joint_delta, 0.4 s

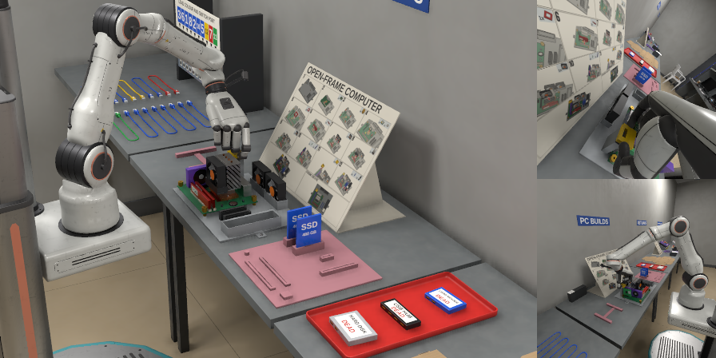R joints -22 19 104 -61 95 103, 547 61 894, 0 -1 -100, -11 -99 1, 19, tips 24 38 154, 24 94 155, 9 64 89, -14 60 80, -31 59 72. Torso joints 434. Base. Camera -630 -1909 1888, 50 76 -42, 84 -55 0

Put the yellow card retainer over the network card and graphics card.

R501499498499504495485t501508498i501492498m500500500r500500500l501499501 B500500500
